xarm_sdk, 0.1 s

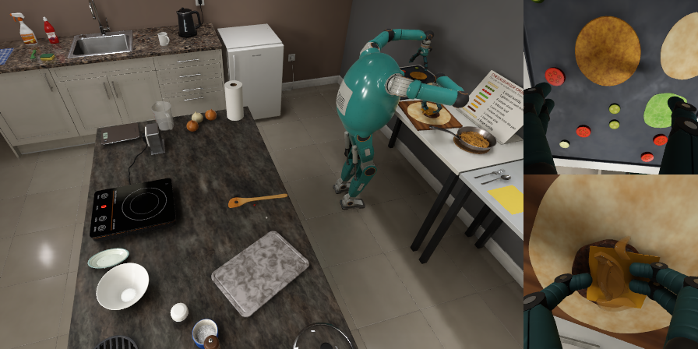R 386 -97 900, 4 -9 -100, -39 91 -10, 43, tips 0 -31 130, 12 29 131, -12 30 131. L 544 413 975, 0 0 -100, 22 -98 0, 126, tips 0 84 140, 12 -82 141, -12 -83 142. Base. Camera -1049 -1829 2151, 11 71 -69, 99 -16 0
right.set_servo_cartesian([386.5, -97.3, 900.3, -174.4, 0.0, -156.8])
right.set_gripper_position(290)
right.move_thumb(0.0, -30.6, 129.6)
right.move_index(11.5, 29.4, 130.7)
right.move_middle(-11.5, 29.5, 130.6)
left.set_servo_cartesian([544.4, 412.9, 974.9, 179.9, 0.0, 12.6])
left.set_gripper_position(850)
left.move_thumb(0.0, 83.8, 140.5)
left.move_index(11.5, -82.4, 141.3)
left.move_middle(-11.5, -82.6, 141.5)
base.move(0.0, 0.0, 0.0)

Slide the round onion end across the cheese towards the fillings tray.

right.set_servo_cartesian([386.3, -97.3, 900.3, -174.5, 0.0, -156.8])
right.set_gripper_position(211)
right.move_thumb(0.0, -24.3, 129.6)
right.move_index(11.5, 24.9, 130.8)
right.move_middle(-11.5, 25.0, 130.6)
left.set_servo_cartesian([544.6, 412.9, 974.6, 179.9, 0.0, 12.6])
left.move_thumb(0.0, 84.0, 140.3)
left.move_index(11.5, -82.7, 141.2)
left.move_middle(-11.5, -82.9, 141.4)
base.move(0.0, 0.1, 0.0)
